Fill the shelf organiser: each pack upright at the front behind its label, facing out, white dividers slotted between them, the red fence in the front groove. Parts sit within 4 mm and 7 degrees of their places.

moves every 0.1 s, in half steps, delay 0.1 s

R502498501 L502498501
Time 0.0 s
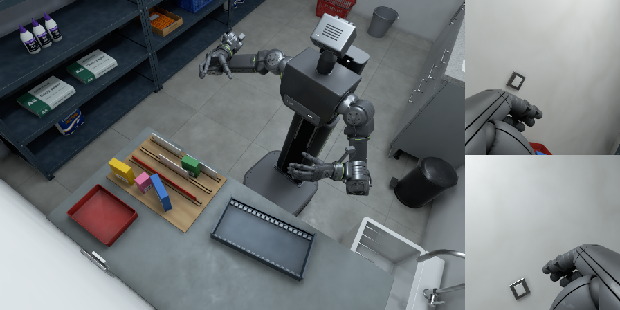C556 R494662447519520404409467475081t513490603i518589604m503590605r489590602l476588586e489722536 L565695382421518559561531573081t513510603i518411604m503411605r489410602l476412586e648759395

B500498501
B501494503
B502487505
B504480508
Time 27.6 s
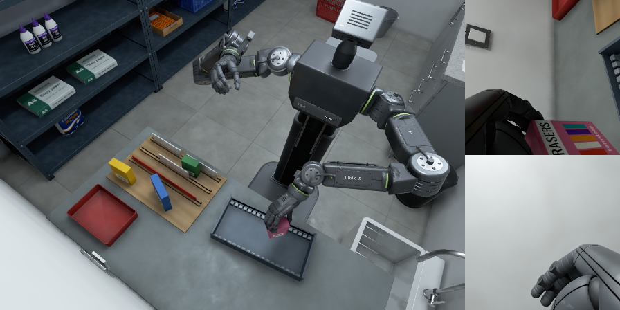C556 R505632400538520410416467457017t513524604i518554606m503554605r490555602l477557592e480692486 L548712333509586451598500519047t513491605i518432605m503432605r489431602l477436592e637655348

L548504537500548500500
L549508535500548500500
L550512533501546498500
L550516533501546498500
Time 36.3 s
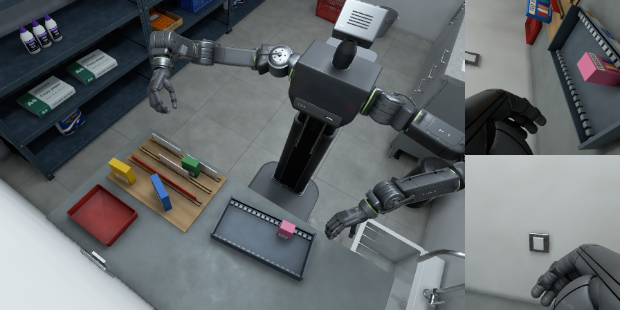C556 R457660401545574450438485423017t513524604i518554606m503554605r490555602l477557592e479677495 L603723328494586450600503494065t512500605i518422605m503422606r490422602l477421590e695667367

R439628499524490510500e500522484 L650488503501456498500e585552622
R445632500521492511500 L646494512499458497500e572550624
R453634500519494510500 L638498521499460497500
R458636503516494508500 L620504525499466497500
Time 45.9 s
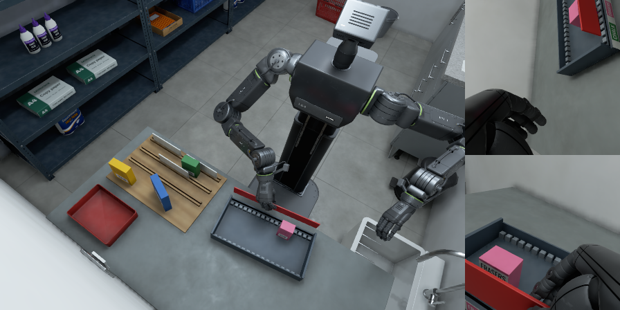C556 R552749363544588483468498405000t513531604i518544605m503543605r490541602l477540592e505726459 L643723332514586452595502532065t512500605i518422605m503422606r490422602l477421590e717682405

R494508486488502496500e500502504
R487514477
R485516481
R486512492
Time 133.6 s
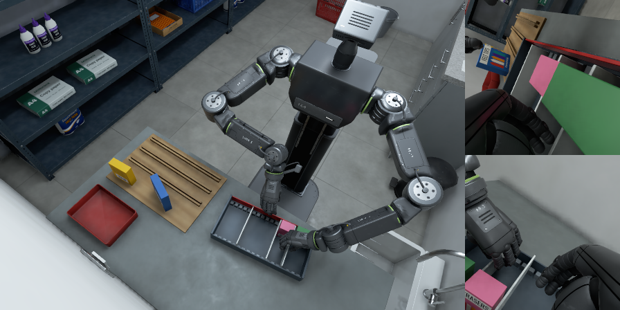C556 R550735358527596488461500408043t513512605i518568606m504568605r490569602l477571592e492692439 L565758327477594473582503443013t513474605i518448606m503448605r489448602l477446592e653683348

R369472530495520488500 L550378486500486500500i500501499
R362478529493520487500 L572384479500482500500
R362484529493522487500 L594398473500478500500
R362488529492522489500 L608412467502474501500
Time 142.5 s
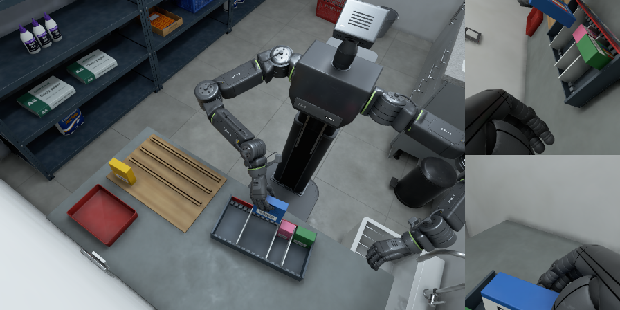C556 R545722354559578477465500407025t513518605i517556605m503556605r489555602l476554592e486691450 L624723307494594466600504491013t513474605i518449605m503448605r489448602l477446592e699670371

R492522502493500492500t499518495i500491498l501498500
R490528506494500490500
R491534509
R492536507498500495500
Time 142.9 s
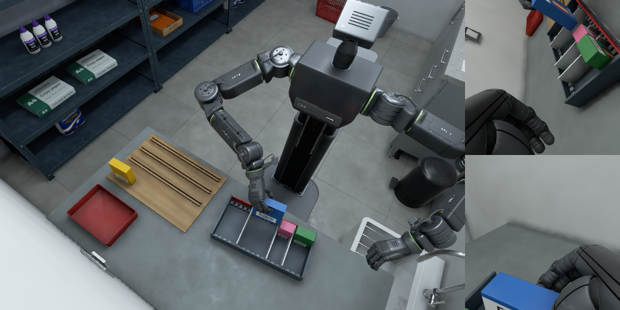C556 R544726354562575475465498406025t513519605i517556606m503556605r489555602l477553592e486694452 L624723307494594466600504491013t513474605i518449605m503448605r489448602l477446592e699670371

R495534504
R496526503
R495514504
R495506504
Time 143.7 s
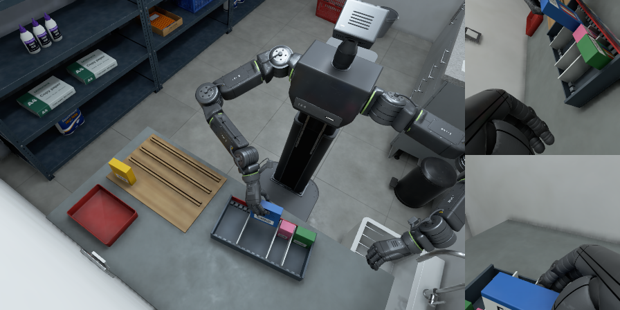C556 R543733354564573475465499406025t513519605i517556606m503556605r489555602l477553592e487697454 L624723307494594466600504491013t513474605i518449605m503448605r489448602l477446592e699670371

R507526499503500506500
R511528497504500509500
R511526497503500511500
R510528498502500508500
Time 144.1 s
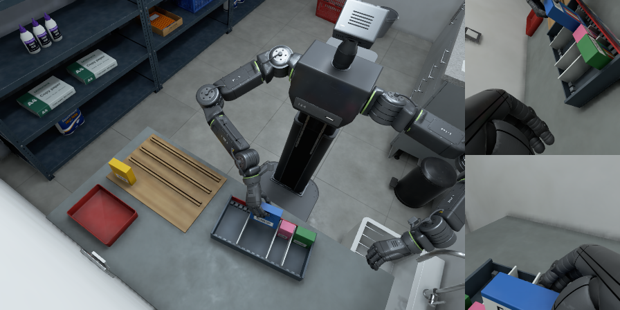C556 R544737354561575476465499406025t513519605i517556606m503556605r489555602l477553592e488699451 L624723307494594466600504491013t513474605i518449605m503448605r489448602l477446592e699670371

R504534500502500505500
R502538505t498517496r501497499l499498500
R502534508
R503526511
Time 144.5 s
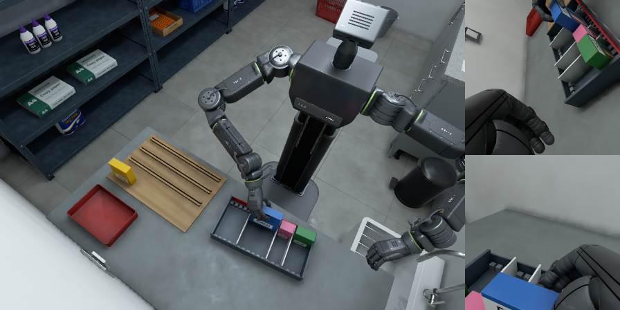C556 R545742353559577477465499406025t513519605i517556606m503556605r489555602l477553592e489701451 L624723307494594466600504491013t513474605i518449605m503448605r489448602l477446592e699670371

R502522508
R502514505
R500508504
hold
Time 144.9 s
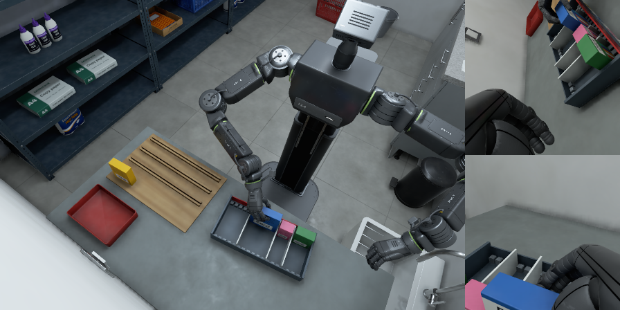C556 R545747354559578477465499406025t512518605i517556606m503556605r490555602l476553592e490703451 L624723307494594466600504491013t513474605i518449605m503448605r489448602l477446592e699670371

hold
Rt499514497i500493498m500498499r500498499l501499500
Rt499505499i500498499m500499499r500499500l500499500
Rt500499500i500501500m500501500r500501500l500501500
R499500502t500499500i500501500m500501500r500501500l499501500
Rt500498500i500502500m500502500r500502500l500502500
Rt499498500i500502500m500503500r500503500l500503500
Rt499495500i500507500m500506501r500508500l500507500
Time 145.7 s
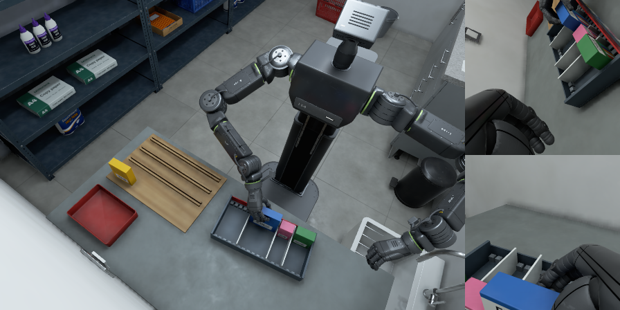C556 R545747354559578477465499406030t513515605i517558606m503557605r490556602l476555592e490704452 L624723307494594466600504491013t513474605i518449605m503448605r489448602l477446592e699670371

Rt500494500i500509500m500508501r500510500l500513500
Rt500497499m500507500l500512499
Rl501508499
Rt500501500i500501500
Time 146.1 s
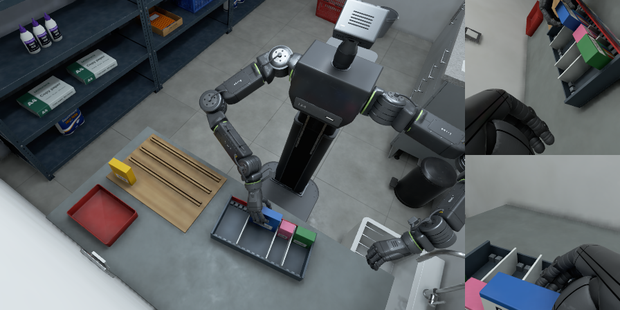C556 R545747354559578477465499406043t513511604i517567606m503566605r490566602l476568592e490704451 L624723307494594466600504491013t513474605i518449605m503448605r489448602l477446592e699670371

hold
R498496504
R498484504
R500466504
R500440504
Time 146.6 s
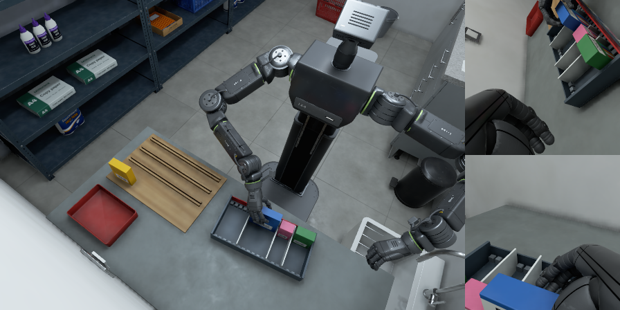C556 R545745354559578477465499406043t513512605i517567606m503566605r490567602l477569592e490703452 L624723307494594466600504491013t513474605i518449605m503448605r489448602l477446592e699670371

R502418505e482456495
R501402514
R500402525
R502430535
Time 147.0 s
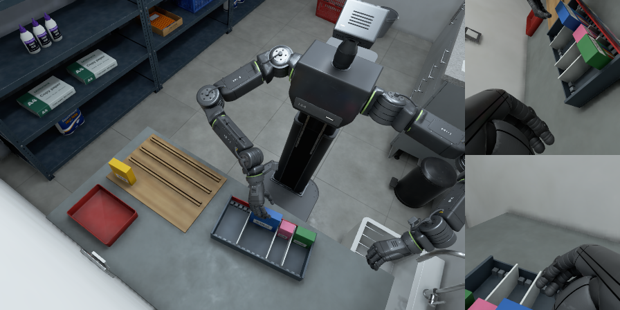C556 R545733355559578477465499406043t513512605i517567606m503566605r490567602l477569592e488698451 L624723307494594466600504491013t513474605i518449605m503448605r489448602l477446592e699670371

R502464539
R502492530
hold
hold
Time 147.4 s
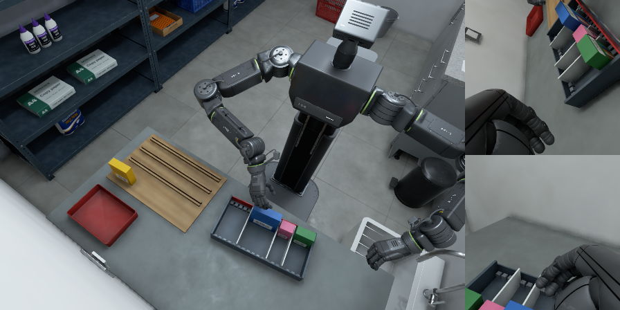C556 R545727360559578477465499406043t513512605i517567606m503566605r490567602l477569592e485694455 L624723307494594466600504491013t513474605i518449605m503448605r489448602l477446592e699670371

hold
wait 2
R497498505
hold
R497500505
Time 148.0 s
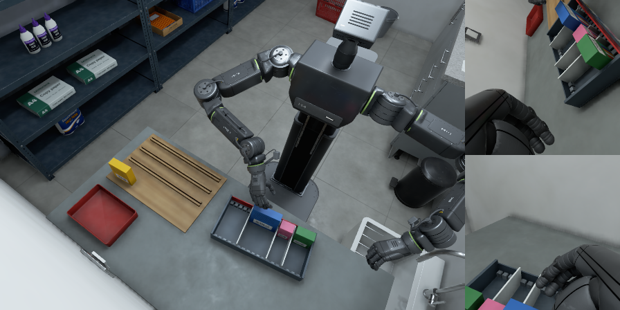C556 R545727360559578477465499406043t513512605i517567606m503566605r490567602l477569592e485694455 L624723307494594466600504491013t513474605i518449605m503448605r489448602l477446592e699670371

hold
hold
B501497500
B502490500
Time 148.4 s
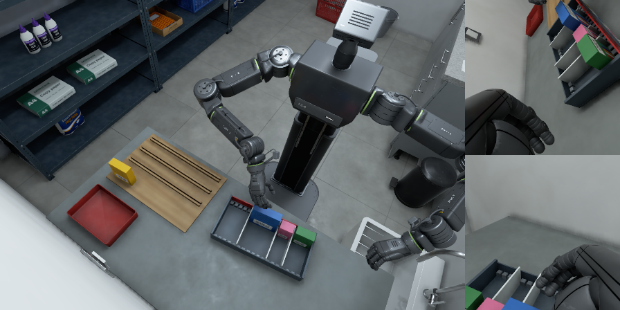C556 R545727361559578477465499406043t513512605i517567606m503566605r490567602l477569592e485694456 L624723307494594466600504491013t513474605i518449605m503448605r489448602l477446592e699670371

B505478500
B507466500
B510455500
B511447500
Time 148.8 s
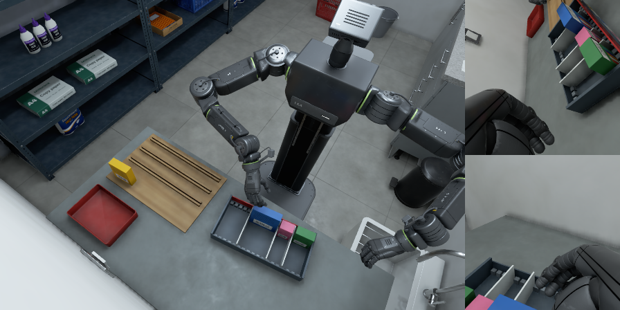C556 R536727364559578477465499406043t513512605i517567606m503566605r490567602l477569592e472694461 L615723310493594466600504492013t513474605i518449605m503448605r489448602l477446592e687670375

B513440500
B514435500
B515432500
B515431500
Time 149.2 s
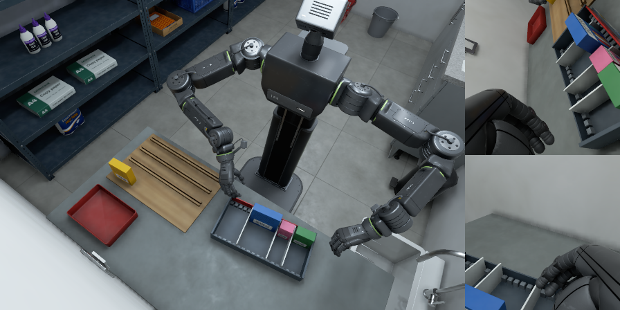C556 R515727372559578477465499406043t513512605i517567606m503566605r490567602l477569592e455694467 L594723318494594466600504491013t513474605i518449605m503448605r489448602l477446592e669670382

B515433500
B514436500
B512442500
B510450500
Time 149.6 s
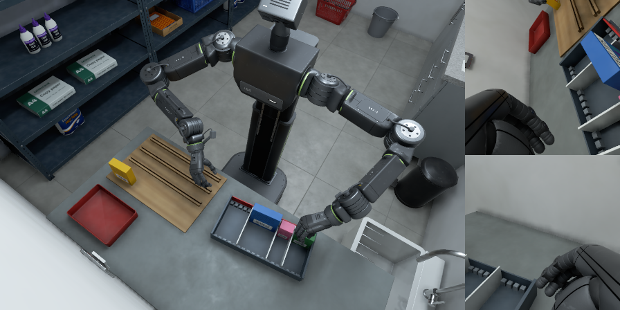C556 R485727382559577477465499406043t513512605i517567606m503566605r490567602l477569592e423694478 L564723329494594466600503491013t513474605i518449605m503448605r489448602l477446592e637670394

B509460500
B507470500
B504482500
hold
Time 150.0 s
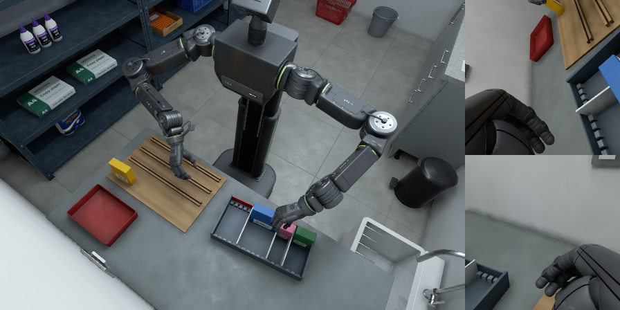C556 R470727388559577477465499406043t513512605i517567606m503566605r490567602l477569592e410694483 L549723335494594466600503492013t513474605i518449605m503448605r489448602l477446592e625670399

hold
hold
hold
hold
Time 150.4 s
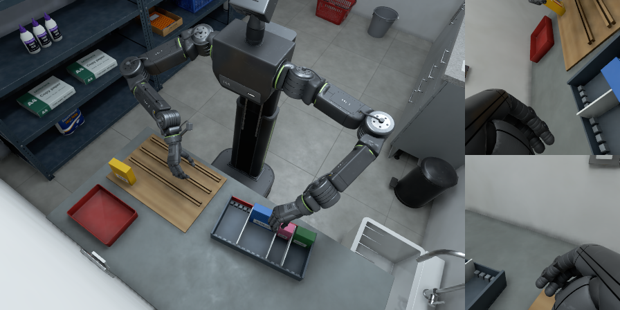C556 R471727388559578477465499406043t513512605i517567606m503566605r490567602l477569592e410694483 L550723334494594466600504492013t513474605i518449605m503448605r489448602l477446592e625670399

hold
hold
hold
hold
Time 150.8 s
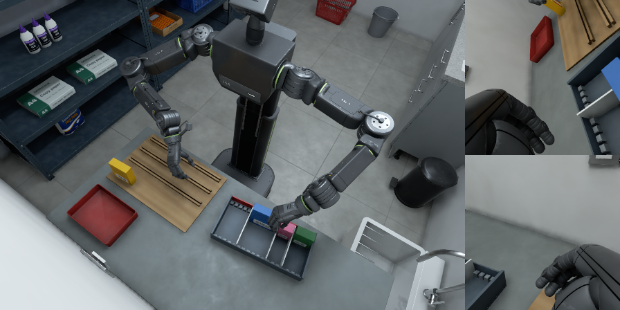C556 R470727388559577477465499406043t513512605i517567606m503566605r490567602l477569592e410694483 L549723335494594466600504491013t513474605i518449605m503448605r489448602l477446592e624670399

R480492508t500498500i500502500m500503501r500503500l500503500
R455488512500502500500
R420486519500504500500m500502500l500502500
R395490523500506500500
